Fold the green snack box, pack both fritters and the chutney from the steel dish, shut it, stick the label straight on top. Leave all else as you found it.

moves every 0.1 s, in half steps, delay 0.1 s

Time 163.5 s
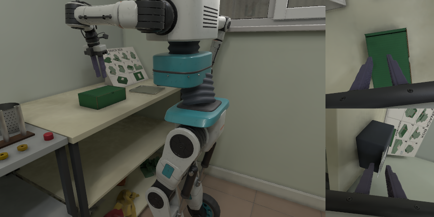C519 R521573643426520565477403504030e590487597 L412557547509598515585500448037e421484463

hold
hold
hold
R502506499
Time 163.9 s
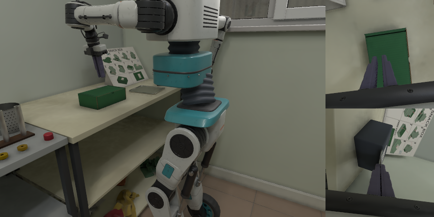C519 R521572643426518565478402503000e590487597 L412557547509598515585500448012e421484463

R507488496
R511466488
R512444471
R501440456499502498500
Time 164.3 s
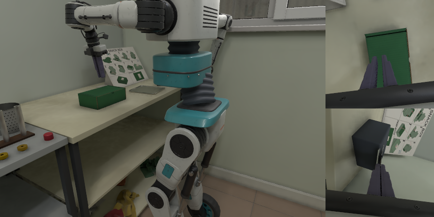C519 R522569642426519565477403504000e593483595 L412557547509598515585500448012e421484463

R462462451501504497500
R423488453501506497500
R407498454499506498500
R405500453498506497500
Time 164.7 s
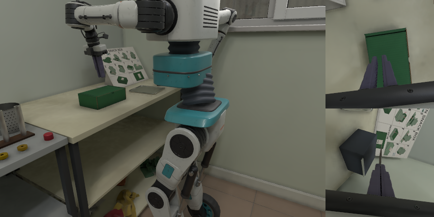C519 R515560632429521567476403504000e595479593 L412557547509598515585500448012e421484463

R407500454498508497500
R408502453499508498500
R408502453501506497500
R408500453499506496500e416568530
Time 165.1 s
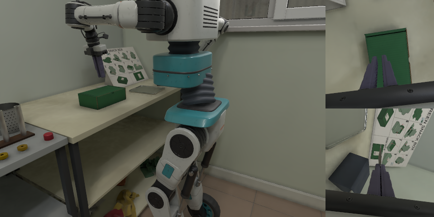C519 R494560621434523571474404507000e585492599 L412557547509598515585500448012e421484463

R407500452499508496500
R408500449499508496500
R413502445498508497500
R415500442498508497500
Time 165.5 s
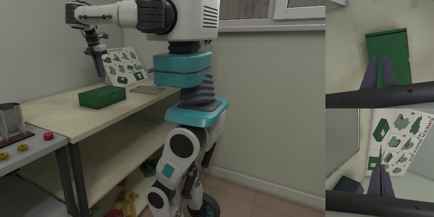C519 R473560610439526575471405509000e564508604 L412557547509598515585500448012e421484463

R419500434498508497500e381558481
R423502429498508497500e379554468
R430502424499508496500e385552454
R435502418499508496500e390548444
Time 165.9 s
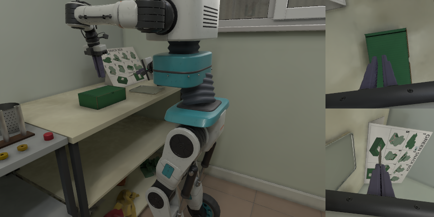C519 R455561596445529578469406513000e538521600 L412557547509598515585500448012e421484463

R439502413498508497500e403552431
R443500408498508497500e440586403
R449502406498508497500e471612375
R456504409498510497500e478598363
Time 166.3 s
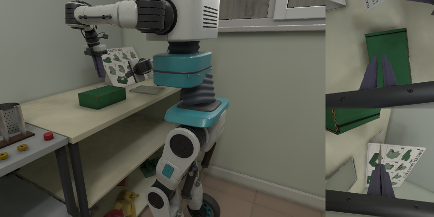C519 R441561577451531581467407516000e518536583 L412557547509598515585500448012e421484463

R457504408501508497500e469566364
R455502405501508497500e462538369
R454502406499508498500e458516374
R455502408499506498500e464504375
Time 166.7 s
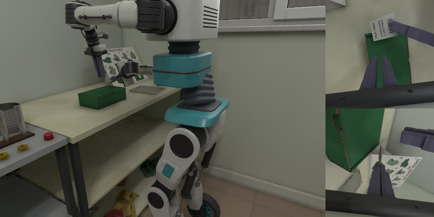C519 R433562559458534584465408519000e510551553 L412557547509598515585500448012e421484463

R458510420499504498500e476498393
R466516439
R480512467
R493504490
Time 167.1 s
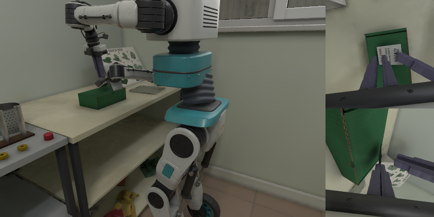C519 R423564539464535586465409522000e504550529 L412557547509598515585500448012e421484463

hold
hold
R501514497499502498500e495496503 L499522488492500506500
R502526496e491494504 L500544478483500511500e511502519
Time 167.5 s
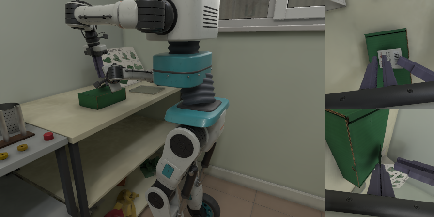C519 R422564537463535586465409522000e503550528 L412557547509598515585500448012e421484463

R501526497e496498501 L502552482480500513500
R502522499 L502548492483500511500
R502512499500500500500 L501542497490500507500
L499534498
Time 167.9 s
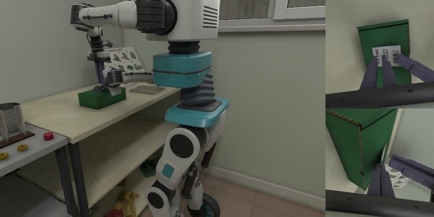C519 R423570537464535586465409522000e502550528 L413567543501600502585500448012e424486469

L499528498
L503526501
R500502500 L501514502
R500498500
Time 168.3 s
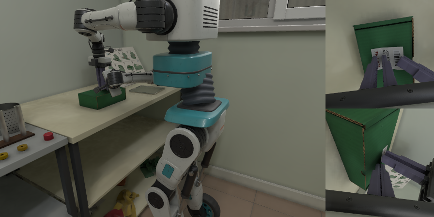C519 R423570537464535586464409522000e503550528 L412573543500600500585501448012e425490471

hold
hold
R500490500501500502513
R500486500
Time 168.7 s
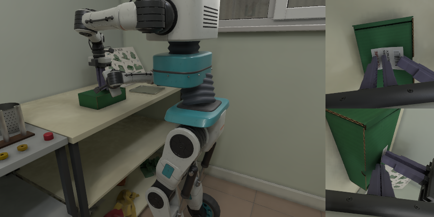C519 R423570537464536586464409523000e503550528 L413573543500600500585500448012e425490471

R500488500 L500512500
R505494497
R519498489498496501500
R533498485497492502500e536524507
